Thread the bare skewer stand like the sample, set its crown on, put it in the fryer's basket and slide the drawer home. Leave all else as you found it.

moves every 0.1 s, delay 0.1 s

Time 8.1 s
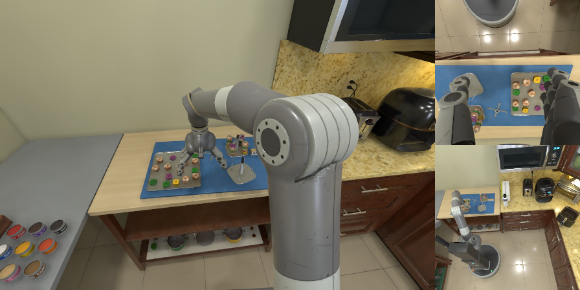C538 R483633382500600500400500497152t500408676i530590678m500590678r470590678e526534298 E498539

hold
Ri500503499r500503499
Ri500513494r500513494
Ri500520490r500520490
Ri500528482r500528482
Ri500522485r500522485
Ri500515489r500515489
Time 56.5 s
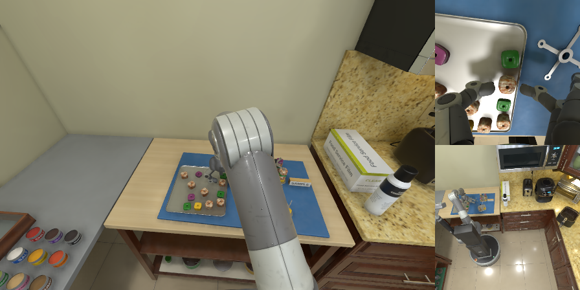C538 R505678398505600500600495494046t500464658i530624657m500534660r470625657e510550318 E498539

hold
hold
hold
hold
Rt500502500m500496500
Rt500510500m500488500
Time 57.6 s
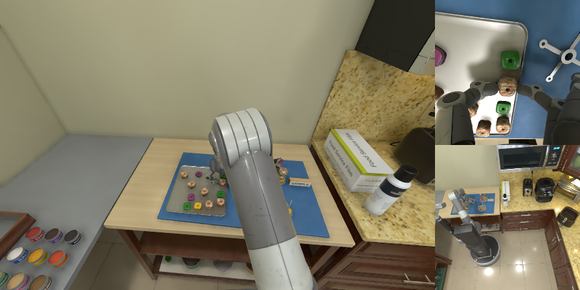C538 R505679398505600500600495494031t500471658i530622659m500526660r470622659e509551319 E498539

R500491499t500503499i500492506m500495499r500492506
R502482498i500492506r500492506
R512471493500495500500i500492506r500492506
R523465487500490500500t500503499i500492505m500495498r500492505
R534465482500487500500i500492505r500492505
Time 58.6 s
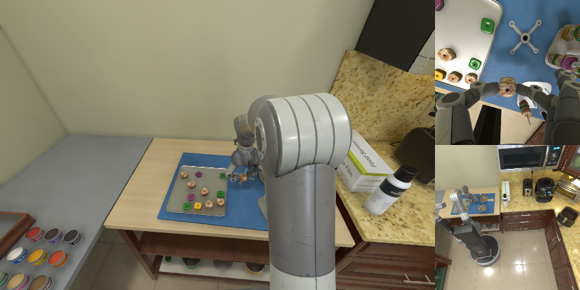C538 R530653383504600502596496528030t500472658i530601673m500525660r470601673e525534299 E498539

R532480482499485499500
R526489486499483500500
R532497484499483500500
R542502477499485499500
R547504474500486499500
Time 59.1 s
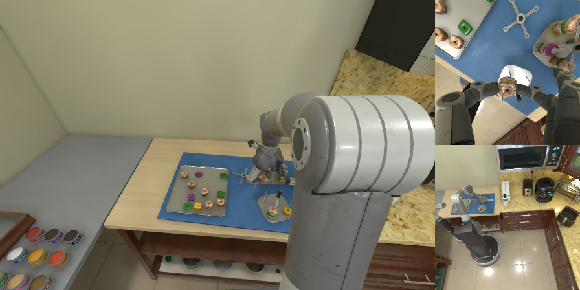C538 R549646373503600503583496556030t500472658i530600674m500525660r470600674e533529286 E498539

R547505474500486500500
R546505474499485500500
R544504475499485500500
R534503481500488499500
R522502488500492499500
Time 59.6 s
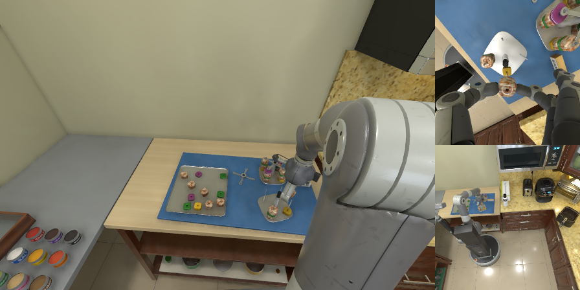C538 R573648359502600503565496576030t500472658i530600674m500525660r470600674e539527279 E498539

R510501494
hold
hold
hold
hold
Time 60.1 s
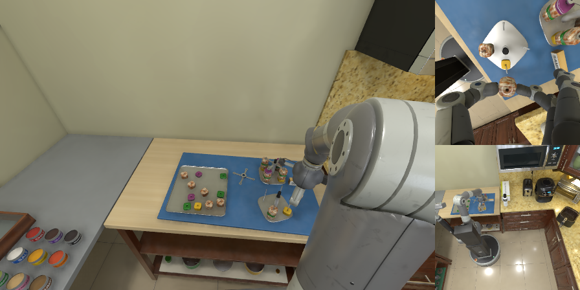C538 R577649356503600503561496579030t500472658i530600674m500525660r470600674e540527278 E498539

R497505503
R494511506
R494515505
R497516502
R499515500
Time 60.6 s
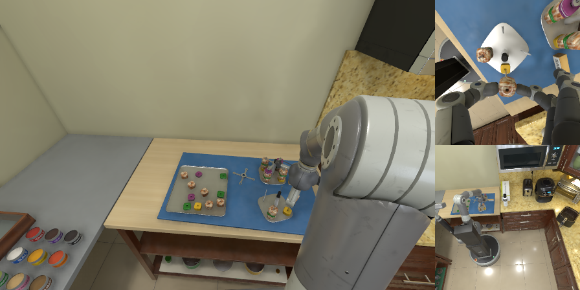C538 R575655358503600503561496579030t500472658i530600674m500525660r470600674e540528283 E498539

R500514500
R500521500
R500528500
R500532500
R500530500
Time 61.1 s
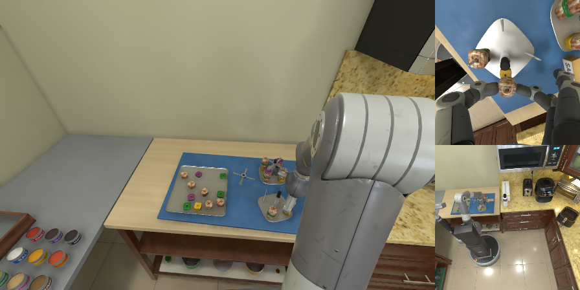C538 R575668358503600503561496579030t500472658i530600674m500525660r470600674e541531292 E498539

R500522499
R500513500501499500500
R500505500
hold
hold
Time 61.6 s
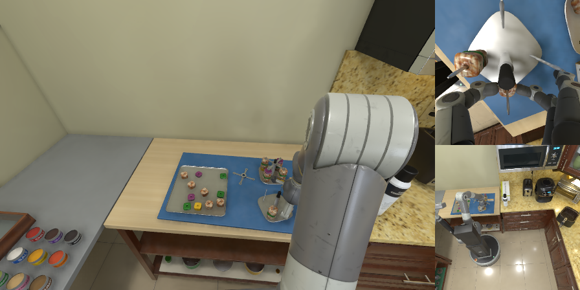C538 R575674358503600504560496580030t500472658i530600674m500525660r470600674e542533297 E498539

R500499500t500502499m500498499
R500497500t500501500m500499500
R500494500t500498500m500501500
R500489500t500497500m500503500
R500477500t500495500m500504499
R499465501t500494500i500507496m500506500r500507496
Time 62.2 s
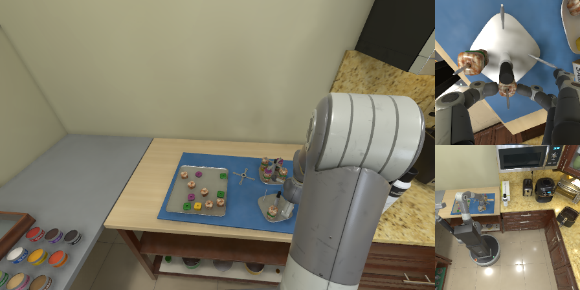C538 R575672358503600504560495580033t500470658i530600674m500527660r470600674e541532294 E498539

R491458506500498500500i500515490r500515491
R482460513499496500500t500497500i500516490r500516490
R472470522499493500500i500515489r500515490
R464482528499490501500i500511492r500511491
R460489530498489501500i500508494r500508493
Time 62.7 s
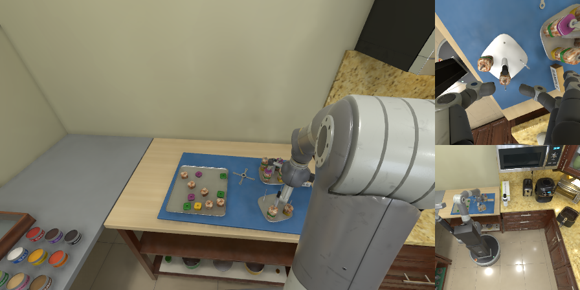C538 R568652364503600504555495583044t500465658i530616664m500532660r470616664e539528284 E498539

R459491531499489500500i500505496
R459491531500490500500i500502498r500505496
R460491529500491501500
R464496526499489501500i500503497
R469503523499487501500r500504496
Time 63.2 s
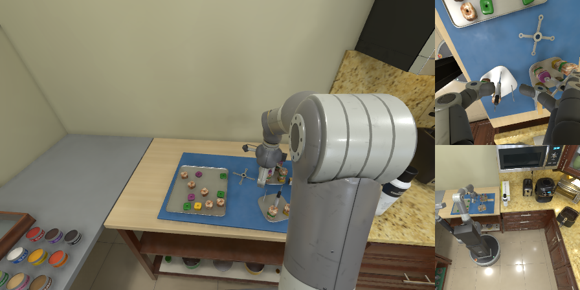C538 R546646381501600503538497592044t500465658i530622660m500532660r470621660e534531292 E498539

R469513524500487501500
R466521526500490500500
R464525527500491500500r500504496
R463526527500491501500r500503497
R465525526500490501500
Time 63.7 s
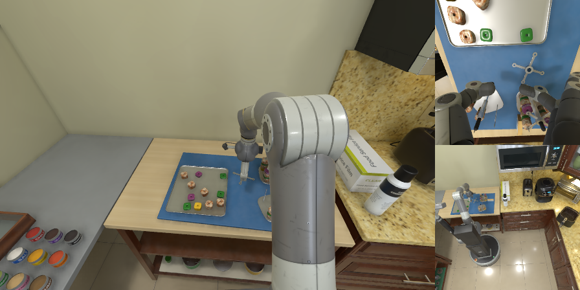C538 R527654395501600501517499599044t500465658i530622659m500533660r470622660e529538307 E498539

R465525527500489500500
R465525526501489500500
R469525523501490501500r500503497
R481521515501494501500
R493516507
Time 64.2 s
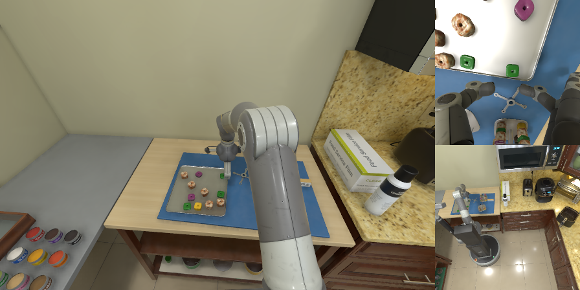C538 R508668409500600499497501600044t500465658i530622659m500533660r470621661e522552323 E498539

R499508501r500503497
hold
R501500500r500503497
R500500501500500500500r500503497
R500500500r500503497
